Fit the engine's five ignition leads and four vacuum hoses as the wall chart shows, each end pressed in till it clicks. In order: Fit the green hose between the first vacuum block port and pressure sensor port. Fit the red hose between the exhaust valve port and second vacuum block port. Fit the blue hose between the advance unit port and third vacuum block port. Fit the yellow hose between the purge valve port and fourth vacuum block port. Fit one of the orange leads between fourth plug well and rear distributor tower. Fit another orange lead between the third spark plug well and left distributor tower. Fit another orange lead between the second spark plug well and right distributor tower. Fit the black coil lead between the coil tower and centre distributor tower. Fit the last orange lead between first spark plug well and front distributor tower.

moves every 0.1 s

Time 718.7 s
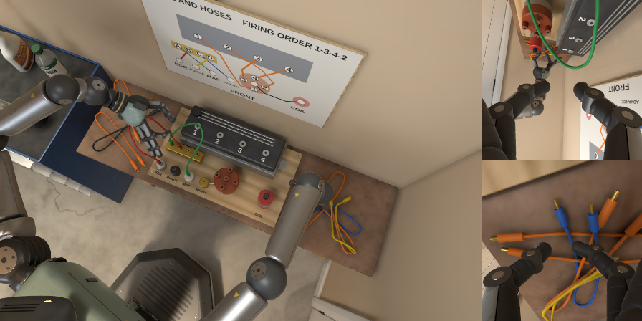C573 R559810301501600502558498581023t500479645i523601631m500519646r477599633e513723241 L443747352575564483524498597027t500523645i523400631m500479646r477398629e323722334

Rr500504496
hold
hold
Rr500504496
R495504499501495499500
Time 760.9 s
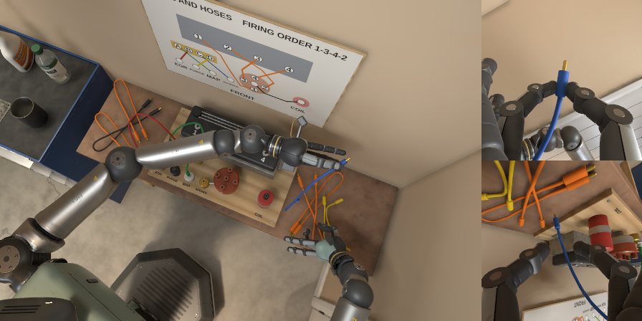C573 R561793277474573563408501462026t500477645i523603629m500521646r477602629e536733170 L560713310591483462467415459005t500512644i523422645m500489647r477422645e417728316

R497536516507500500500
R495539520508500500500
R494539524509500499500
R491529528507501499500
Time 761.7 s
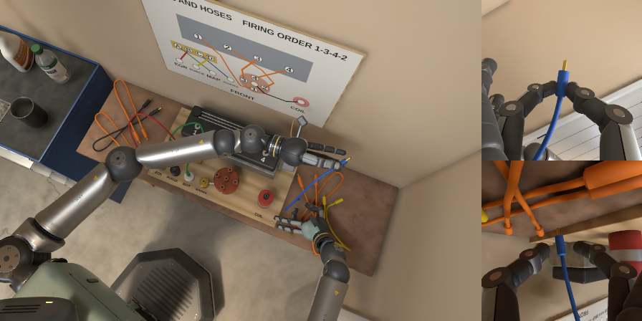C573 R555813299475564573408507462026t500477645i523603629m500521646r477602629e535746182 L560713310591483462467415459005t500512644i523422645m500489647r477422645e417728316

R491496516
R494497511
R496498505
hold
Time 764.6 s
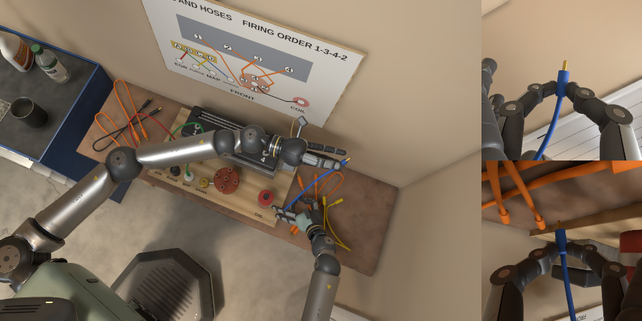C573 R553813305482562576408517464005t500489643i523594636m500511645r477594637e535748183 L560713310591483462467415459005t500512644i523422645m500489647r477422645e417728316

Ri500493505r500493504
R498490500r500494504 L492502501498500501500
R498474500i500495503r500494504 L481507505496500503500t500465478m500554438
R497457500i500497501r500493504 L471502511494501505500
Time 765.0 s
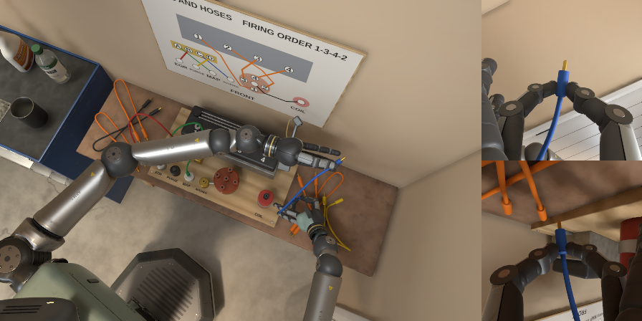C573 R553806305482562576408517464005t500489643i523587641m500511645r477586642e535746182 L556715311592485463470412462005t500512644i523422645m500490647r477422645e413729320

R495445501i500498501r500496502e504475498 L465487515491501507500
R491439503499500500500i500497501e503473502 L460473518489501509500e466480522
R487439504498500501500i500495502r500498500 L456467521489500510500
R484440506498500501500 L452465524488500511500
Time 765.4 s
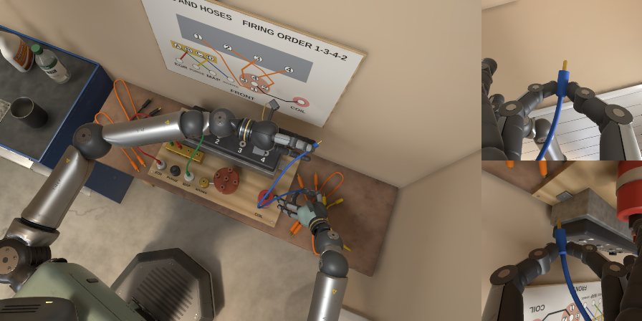C573 R549780307481563575408515464005t500489643i523582643m500511645r477582643e537735181 L538704320593491465482404477005t500512644i523422645m500490646r477422645e396722331

R481440508498500501500i500495502r500497501 L449464527487500512500
R476442511498500502500i500496502r500497502 L446466530486499512500
R470447514498500502500 L444470530485499512500
R462454517497500502500 L442476531484498513500
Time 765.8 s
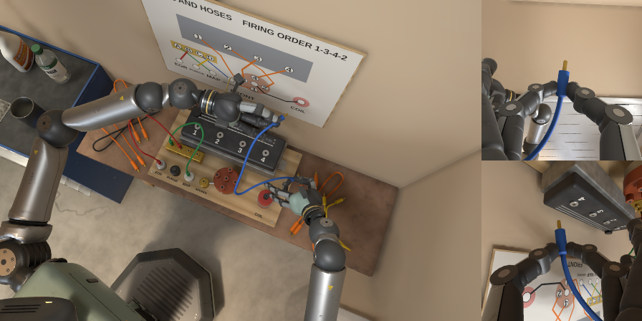C573 R538757312480565574407512464005t500489643i523578645m500511645r477579645e537726186 L515691333594501467501400499005t500512644i523422645m500490646r477422645e376713337

R454463520497500502500 L444484529485498513500
R448472522497500502500e495484530 L445490528484498513500
R446479524498501502500e493485532 L446494528483497513500
R444487525498501502500 L446496527484496513500
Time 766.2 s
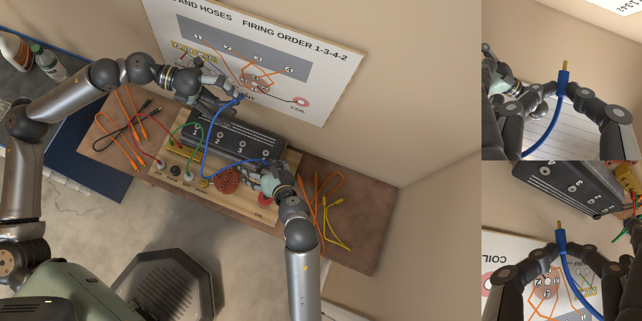C573 R516746322479567571407508465005t500489643i523578645m500511645r477578645e534719198 L492688346595512470520405524005t500512644i523422645m500490646r477422645e358710338

R443492525497500503500 L447498527483495514500
R443496524497500503500 L447498527483494514500
R442499524498501502500 L446501527483494514500
R442503524498501502500 L446503526483493513500
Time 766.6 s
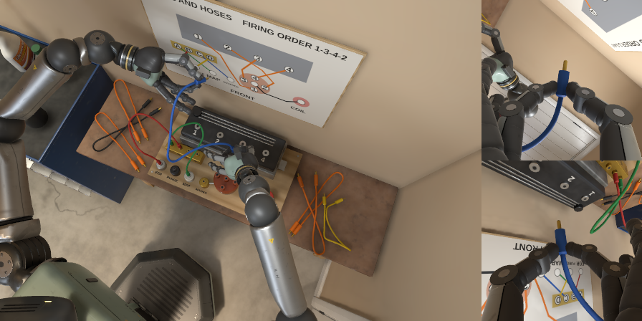C573 R491745333477569568406503465005t500489643i523577645m500511645r477578645e529716214 L469688358594524474534420549005t500512644i523422645m500490646r477422645e344707337

R444506524498500502500 L448506525483493513500
R445511524498500502500e477497540 L449509525483492513500e481489493
R446517523498501502500 L450513525484491513500e482489492
R450525520498501502500 L451518524484491512500
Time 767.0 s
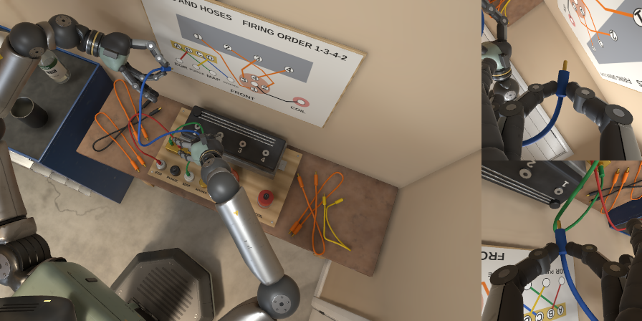C573 R467751344476571566406499466005t500489643i523577645m500511645r477578645e520715231 L446694370591535479539443572005t500512644i523422645m500490646r477422645e333703333

R456535517498500502500 L452522523484491512500
R464543515498500502500 L456528521485490512500
R472551511498501502500 L461535519486490511500
R479553508499501502500 L465541516486490511500
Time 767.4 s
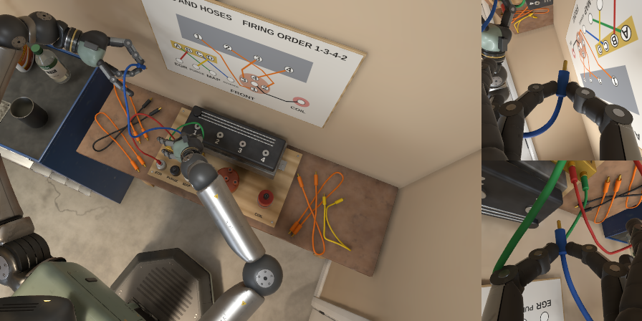C573 R453771351474573563406495467005t500489643i523577645m500511645r477578645e511724243 L427708380588545483534467588005t500512644i523422645m500490646r477422645e327704331

R484551505 L469547513486490511500
R490544502500500501500e493523506 L474550511487489510500
R496537500 L479552509488489509500
R499524499 L481552508489490508500
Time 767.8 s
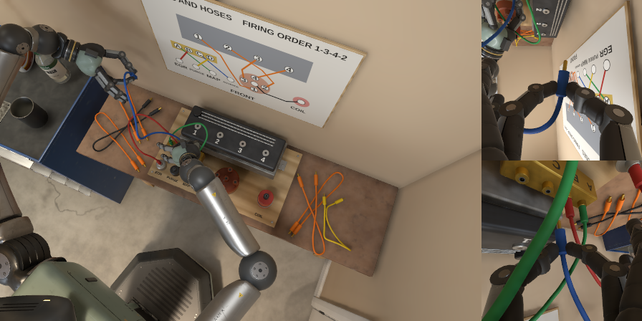C573 R449790353474573563406494467005t500489643i523577645m500511645r477578645e509735245 L416730386583554487522489597005t500512644i523422645m500490646r477422645e321711331

R500512498 L482553508489490508500
R501501498 L483550507491491507500
L485545506493492506500
L487538505494494504500
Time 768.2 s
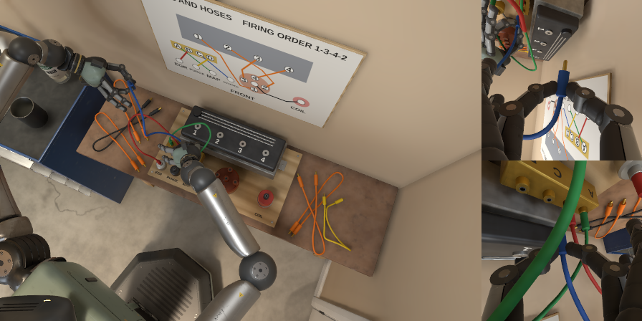C573 R449792353474573563406494467005t500489643i523577645m500511645r477578645e509737245 L409751390579560490510504599005t500512644i523422645m500490646r477422645e316718330

L489533504495495503500
L493522502497496502500
L497509500e500500500
hold
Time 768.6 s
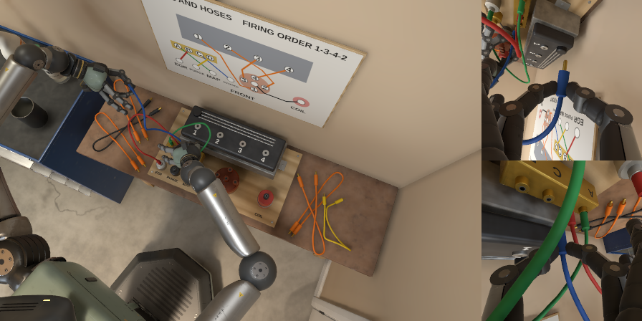C573 R449791353474573563406494467005t500489643i523577645m500511645r477578645e509737245 L406760391578562490505508599005t500512644i523422645m500490646r477422645e314721329

hold
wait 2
L500499498
R501499498 L501499497
L502499497
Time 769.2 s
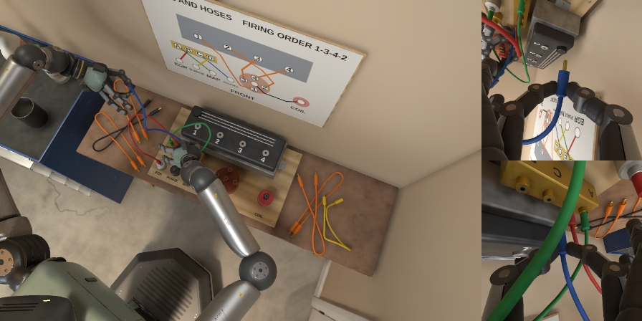C573 R449792353474573563406494467005t500489643i523577645m500511645r477578645e509737245 L406760391578562491505508600005t500512644i523422645m500490646r477422645e314721329

Lm500553437
R501499498
L500499498
hold
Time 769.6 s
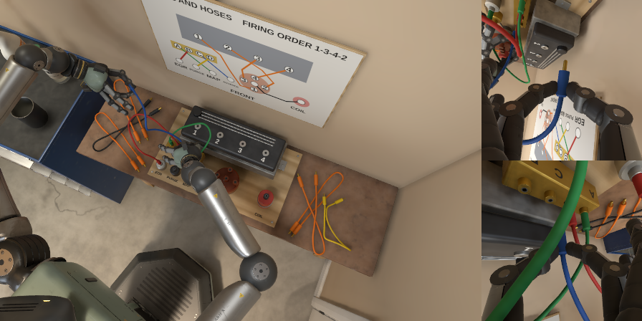C573 R449792352474573563406494467005t500489643i523577645m500511645r477578645e509737244 L407760391578562491506508600005t500513644i523422645m500490646r477422645e314721329

R503504499
R505510499
R506514499
R504513499
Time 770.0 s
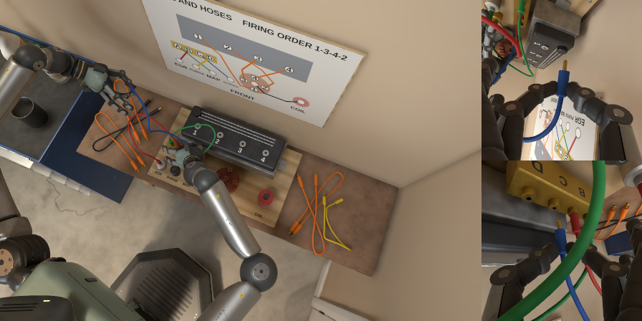C573 R451795353473573563406494467005t500489643i523577645m500511645r477578645e510739244 L407760391578562491505508600005t500513644i523422645m500490646r477422645e314721329

R502508499
hold
hold
R500499498
hold
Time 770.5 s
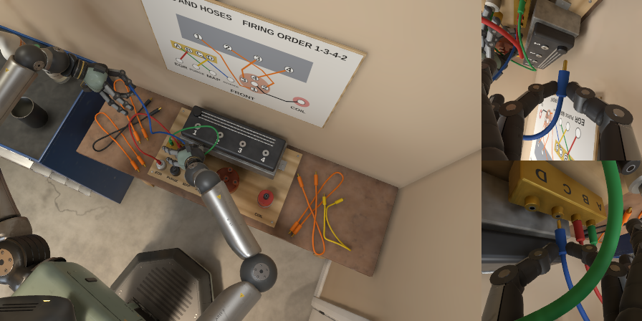C573 R451798353473573563406494467005t500489643i523577645m500511645r477578645e510740244 L407760391578562491505508600005t500513644i523422645m500490646r477422645e314721329

R500500499
R500501500
R500503499499500500500
R500504499
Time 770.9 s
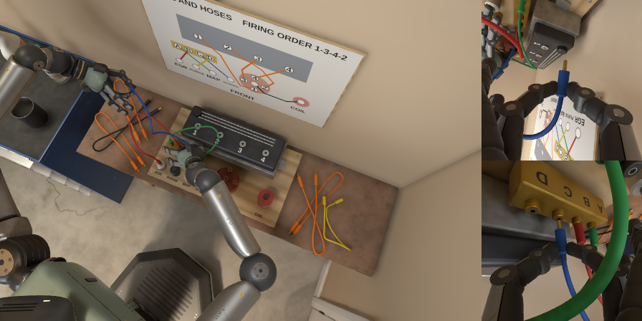C573 R451799353473574562406494467005t500489643i523577645m500511645r477578645e509741244 L407760391578562491505508600005t500513644i523422645m500490646r477422645e314721329

R499505499
R499506498
R500505498
hold
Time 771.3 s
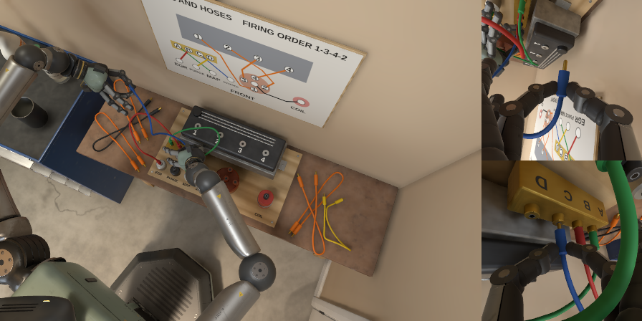C573 R451801353473573563406494467005t500489643i523577645m500511645r477578645e509742244 L407760391578562491505508600005t500513644i523422645m500490646r477422645e314721329

hold
hold
R501503498
R502504497
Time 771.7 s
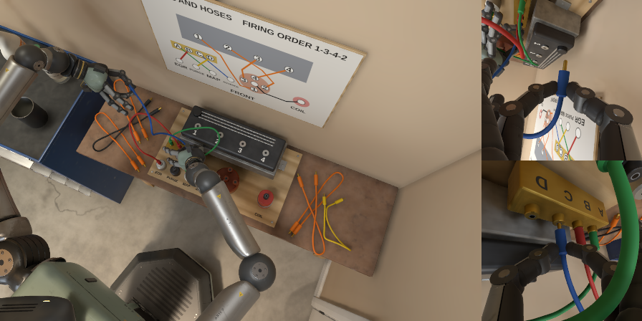C573 R451801353473573563406494467005t500489643i523577645m500511645r477578645e509742244 L407760391578562491505508600005t500513644i523422645m500490646r477422645e314721329

R502508497
R501514497
R501516497
R502517496
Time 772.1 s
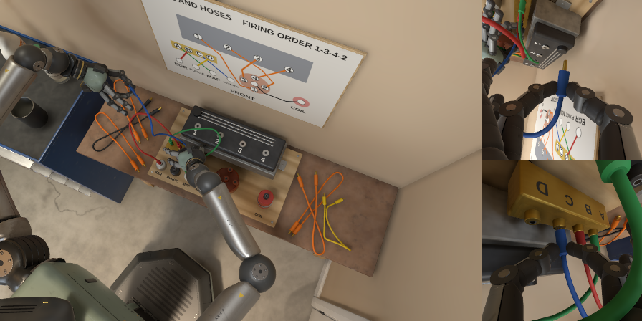C573 R451802353473573563406494467004t500489642i523577645m500511645r477578645e509743244 L407759390578562491505508600005t500513644i523422645m500490646r477422645e314721329

R502517496
hold
hold
R501512497
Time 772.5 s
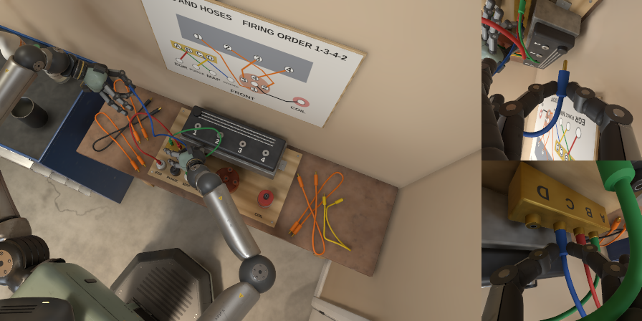C573 R452803353473572563406494467004t500489642i523577645m500511645r477578645e509744243 L407760391578562491505508600005t500513644i523422645m500490646r477422645e314721329

R501507497
R500503498
R500502498
hold
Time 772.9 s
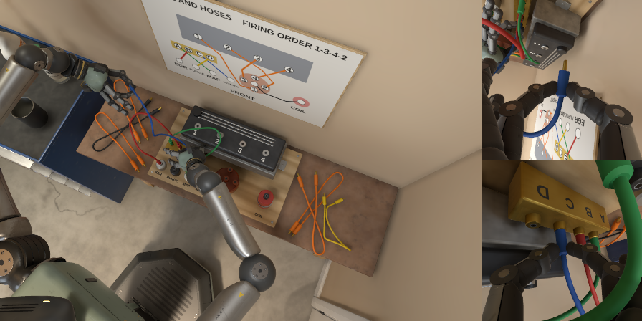C573 R452803353473573562406494467005t500489642i523577645m500511645r477578645e509743244 L407760391578562491506508600005t500513644i523422645m500490646r477422645e314721329

hold
Rt500533478i500503499m500451459r500503498
Rt500517491i500512494m500469481r500511494
Rt500496500i500517490m500498498r500518489
Rt500489502i500516490m500510501r500517489
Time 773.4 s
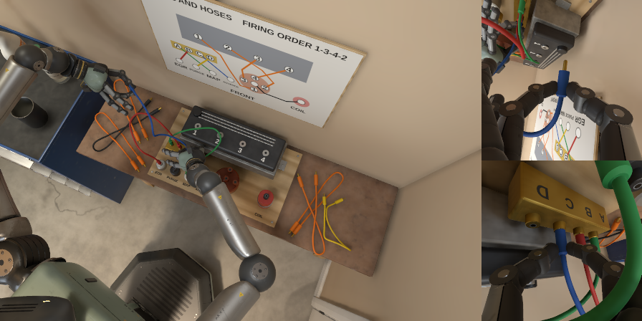C573 R451803353473573563406494467006t500488643i523587641m500512645r477587641e509743244 L407760391578562491505508600005t500513644i523422645m500490646r477422645e314721329

Rt500488502i500513491m500511501r500513491
Rt500488502i500511492m500511502r500510492
Rt500491502i500509493m500505501
Rt500493501i500506494m500501500
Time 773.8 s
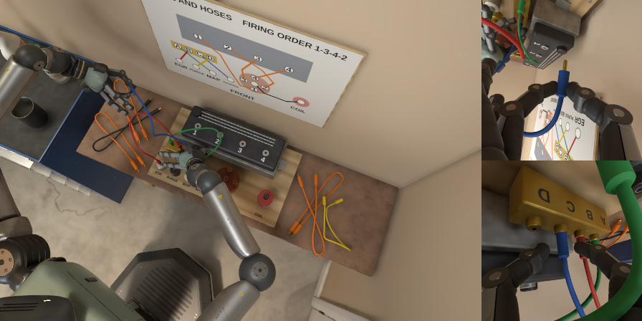C573 R452804353473574562406494467029t500476645i523601630m500522647r477601630e509744244 L407760391578562491505508600005t500513644i523422645m500490646r477422645e314721329

R502492493t500496501i500504496m500499500
R505480485
R508466479t500500501i500501500m500499500
R509455476t500502500i500498502e516477486
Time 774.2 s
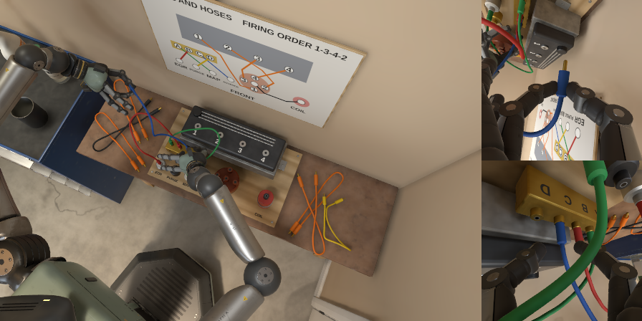C573 R453796348473574562406494467032t500472646i523605626m500522646r477603629e513740240 L407760391578562491505508600005t500513644i523422645m500490646r477422645e314721329

R514452474t500504499e519472482
R521455470501498499500t500505499
R530462466502496497500t500505499i500501499
R538468464503494496500
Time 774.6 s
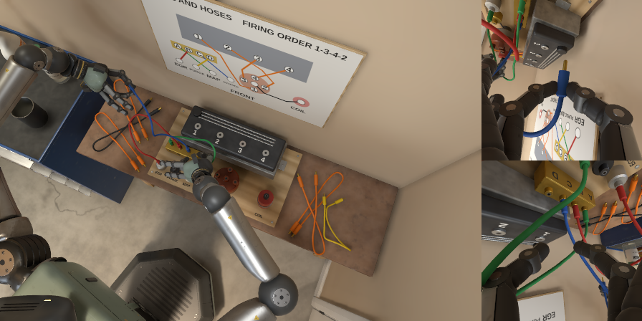C573 R462778336473573563407496464027t500477645i523601631m500521646r477603629e523730229 L407760391578562491505508600005t500513644i523422645m500490646r477422645e314722329

R544474461504492494500 L503492495
R545479461504490493500t500500499 L506479491
R544481462505489493500t500499500 L510469488
R545483461506489493500t500499500e515494446 L515465484
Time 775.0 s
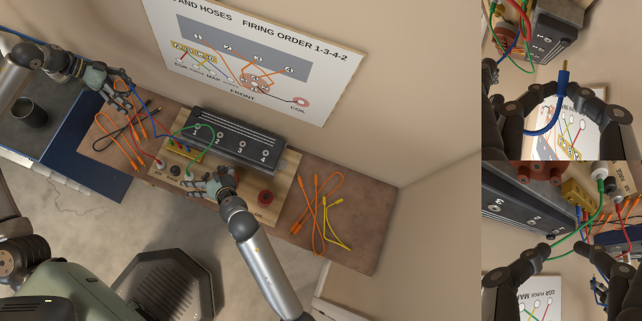C573 R481768319472571564413508452026t500478645i523602630m500521646r477603629e533726207 L409752388578562491505508600005t500513644i523422645m500490646r477422645e315720329

R545485461506488492500 L519467480e505487501
R546485462506488491500 L522469478
R547486462506488491500 L525471475
R546489462506489492500 L527476471
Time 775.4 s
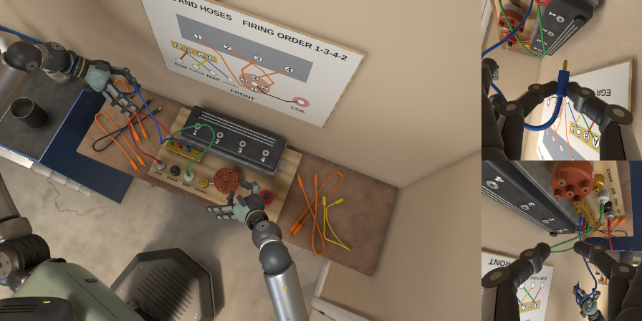C573 R500762303469569565424524439026t500478645i523602630m500521646r477603629e537724184 L418739379578562491505508600005t500513644i523422645m500490646r477422645e316716329

R547486462507489492500 L529477467
R547486461507489491500 L530481464
R546486461506489491500 L530485463
R546487462506490492500 L530488463
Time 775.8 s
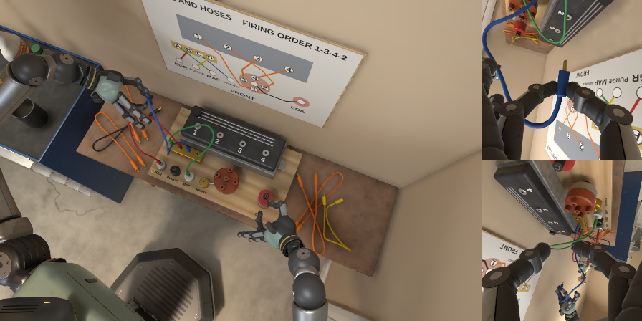C573 R521756286467566567439539431026t500478645i523602630m500521646r477603629e535724165 L431731365578562491505508600005t500513644i523422645m500490646r477422645e318714330

R544487464505491493500 L530490463499501499500
R541488466504493494500 L530491462e512494504
R535490471504494495500 L530494461
R529492476503496496500 L530497461
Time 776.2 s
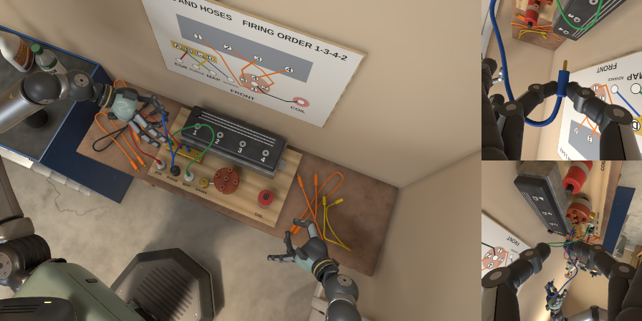C573 R538751272465564568451549428026t500478645i523602630m500521646r477603629e533723156 L445728349578562490506509599005t500513644i523422645m500490646r477422645e322712332

R519493484502497497500 L529503462
R508496493 L526510464
L522520469
L517530476
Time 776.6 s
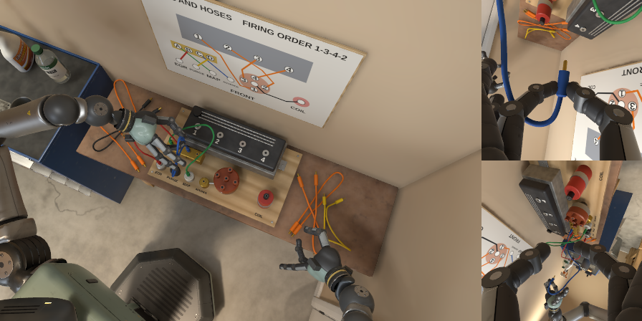C573 R544749268464564568454551428026t500478645i523602630m500521646r477603629e533723155 L457733334578562490506509599005t500513644i523422645m500490646r477422645e329713335

L512541481e506512504
L508550487
L505555491t500460470m500553448
L503558493
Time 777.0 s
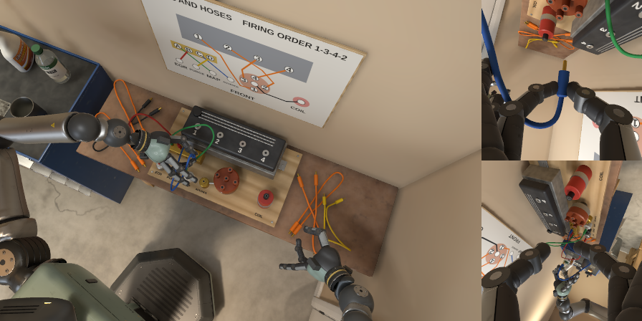C573 R544749268465564568454551428026t500478645i523602630m500521646r477603629e533723155 L462753327578562490506509599005t500513645i523422645m500490646r477422645e331720336

L502559494
L502559495e502524502
L502557495e505520502
L501552496e506520501
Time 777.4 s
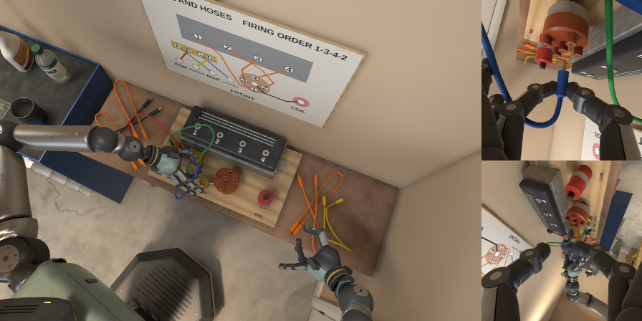C573 R544749268465564568454551428026t500478645i523602630m500521646r477603629e533723155 L463779325578562490506509599005t500512644i523422645m500490646r477422645e331730337

L500544498e505522500
L499537499e504517500
L499525499501500500500e504512500
L499511499
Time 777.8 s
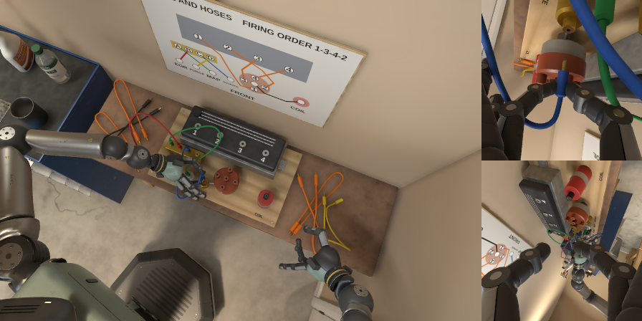C573 R544749268465564568454551428026t500478645i523602630m500521646r477603629e533723155 L464795325578562490506508599005t500512644i523422645m500489646r477422645e333738337

hold
hold
hold
hold
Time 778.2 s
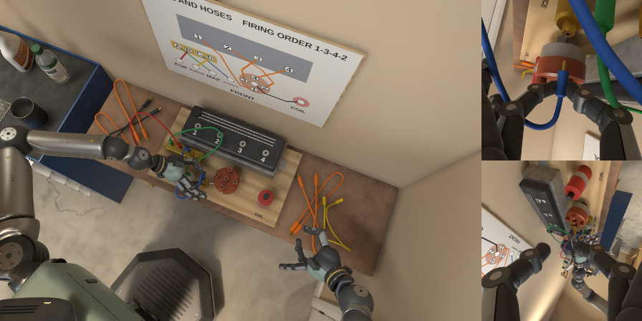C573 R544749268465564568454551428026t500478645i523602630m500521646r477603629e533723155 L464796325578562490506508599005t500512644i523422645m500489646r477422645e333738337

L498499500
R497499500 L497499501
hold
R498499500
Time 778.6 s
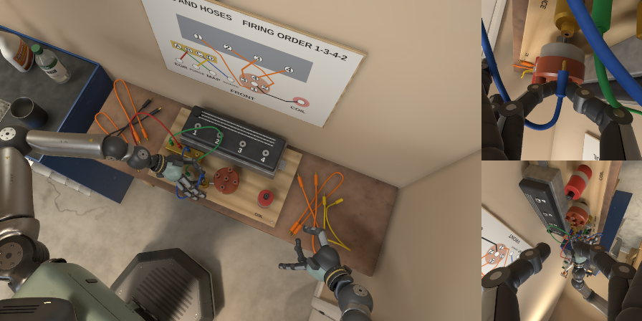C573 R543749268465564568454551428026t500478645i523602630m500521646r477603629e533723155 L463796325578562490506508599005t500512644i523422645m500489646r477422645e332738337

hold
hold
L498505498501500500500
L497511497503500500500
L496514497
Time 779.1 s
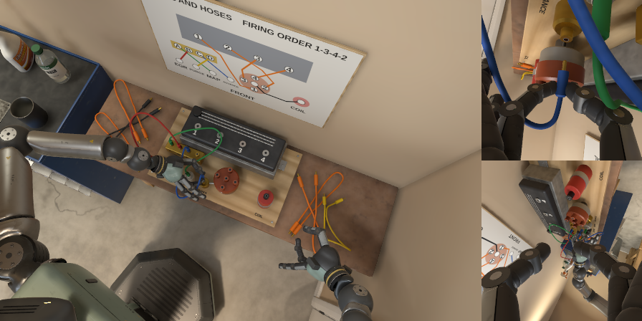C573 R543749268465564568454551428026t500478645i523602630m500521646r477603629e533723155 L463798325578562491507506600005t500512644i523422645m500489646r477422645e332739337

L496513497
L497509498
hold
hold
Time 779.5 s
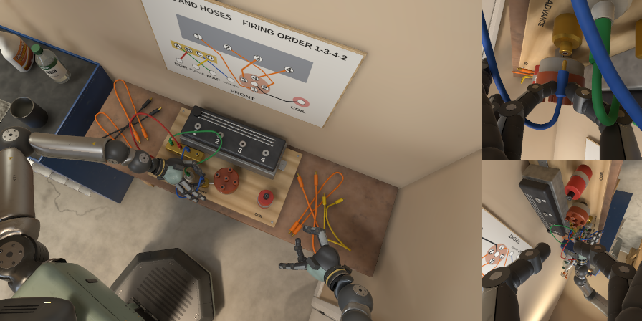C573 R543749268465564568454551428026t500478645i523602630m500521646r477603629e533723155 L463802324578562491507505600005t500512644i523422645m500489647r477422645e332740336

hold
L498502499
L499504499500500500500
L499505499
L498506499
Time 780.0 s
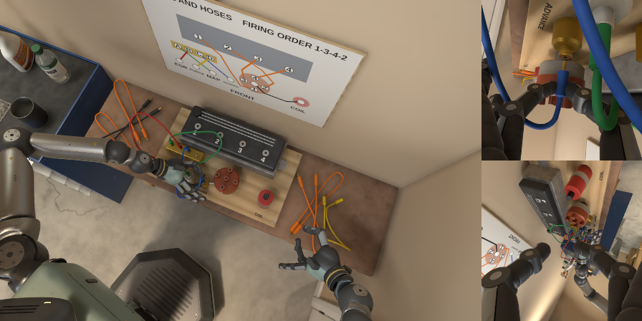C573 R543749268465564568454551428026t500478645i523602630m500521646r477603629e533723155 L463803324577563491507505600005t500512644i523422645m500489647r477422645e333741336

L498507499
L498506499
L498505499
hold
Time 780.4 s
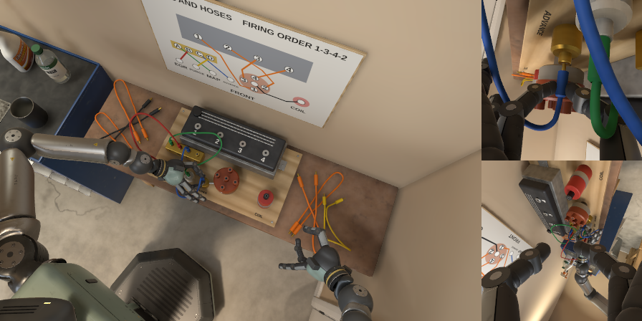C573 R543749268465564568454551428026t500478645i523602630m500521646r477603629e533723155 L463805324578562491507505600005t500512644i523422645m500489647r477422645e333742336

hold
hold
L499502499
L500503498
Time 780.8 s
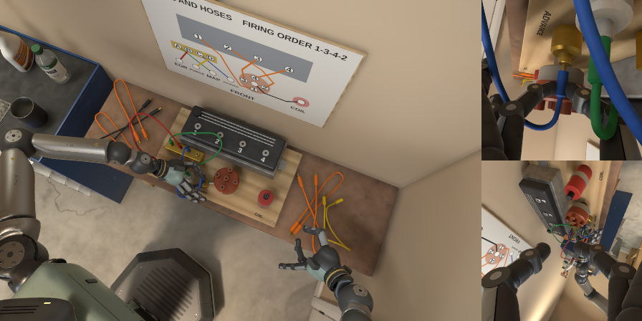C573 R543749268465564568454551428026t500478645i523602630m500521646r477603629e533723155 L463805324578563491507505600005t500512644i523422645m500489647r477422645e333742336

L500507498
L499511499
L498513499
L497516499
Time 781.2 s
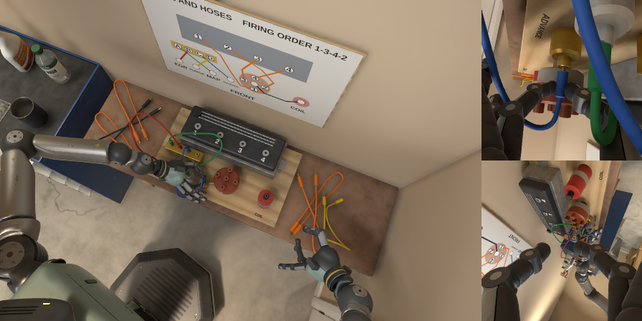C573 R543749268465564568454552428026t500478645i523602630m500521646r477603629e533723155 L463807324578562491507505600005t500511643i523422645m500489647r477422645e333743336

L497515498
hold
L498510498
hold
L498506498
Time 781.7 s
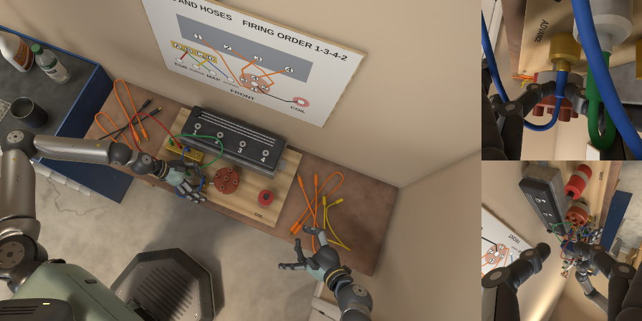C573 R543749268465564568454551428026t500478645i523602630m500521646r477603629e533723156 L463808324578562491508505600005t500511643i523422645m500488647r477422645e333744336

L499502498
L499502498
hold
L499502498
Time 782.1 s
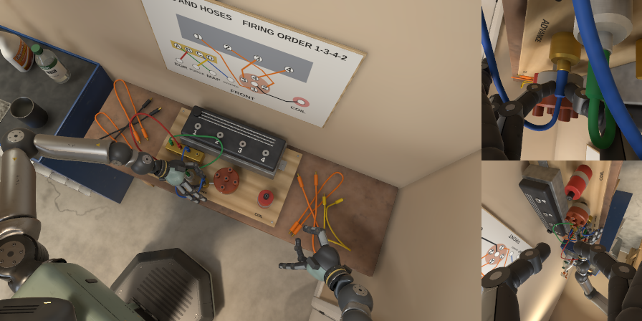C573 R543749268465564568454551428026t500478645i523602630m500521646r477603629e533723156 L463808324577563491507505600005t500511643i523422645m500488647r477422645e334743336

hold
Lt500463473
Lt500472483i500494497m500545465r500494497
Lt500493496i500486492m500518489r500486492
Lt500510501i500481489m500494499r500477485
